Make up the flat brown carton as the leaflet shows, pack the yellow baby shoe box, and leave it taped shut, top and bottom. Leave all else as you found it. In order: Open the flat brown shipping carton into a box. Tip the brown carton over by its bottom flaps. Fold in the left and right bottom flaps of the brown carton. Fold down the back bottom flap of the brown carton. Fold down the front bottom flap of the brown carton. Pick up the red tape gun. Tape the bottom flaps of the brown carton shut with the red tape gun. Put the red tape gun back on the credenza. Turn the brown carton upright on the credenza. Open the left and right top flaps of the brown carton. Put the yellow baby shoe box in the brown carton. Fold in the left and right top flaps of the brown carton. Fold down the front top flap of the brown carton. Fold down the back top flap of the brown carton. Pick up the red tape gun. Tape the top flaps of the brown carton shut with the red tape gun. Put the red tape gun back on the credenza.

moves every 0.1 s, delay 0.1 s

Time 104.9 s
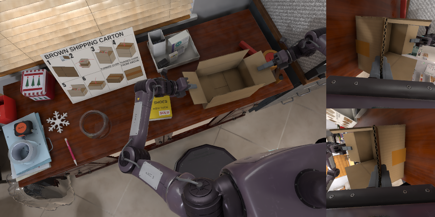C574 R620739371418551475549586515003e677663321 L541739348581553524551415515003e476692258

hold
hold
R499499498500500500527 L499500499501500499527
hold
hold
L500499499500500500500
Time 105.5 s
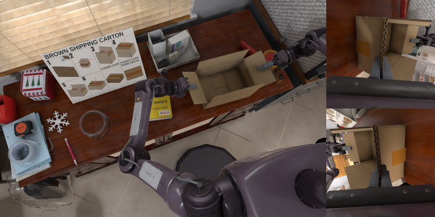C574 R620739371418552475549586515003e677663320 L541739348581553524551415515003e476692258

hold
hold
hold
R505492500500502495500 L494492496499501504500
R514480503502503488500 L487480494497501512500
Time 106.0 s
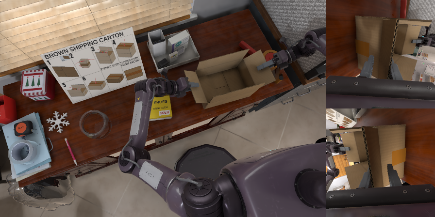C574 R620739371418552475549586515030e677663320 L541739348581553524551415515030e476692258

R519471504504502484500 L483470492496500516500e482473508
R518468503505501483532e516474492 L483468492496500517532e480465512
R513469501507501484500 L486470494497500517500e484464514
R507471499509500485500 L492471495499500516500e488465514
R501472497510500487500 L498472495502500516500e491466513
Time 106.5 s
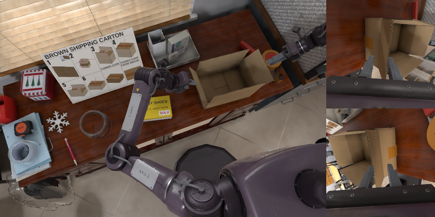C574 R628725373435574483572567519030e688652313 L533725345563575520572434520030e467677261

R498473495512501488500 L501473495504499517500e494467514
R488478491510501490500 L497478494503499514500e495471510
R475485487507502493500 L490486493502500509500e494477502
R463491485504502496500 L482492493501501505500e492482494
R454495483502502498500 L477496492501502503500e491483490
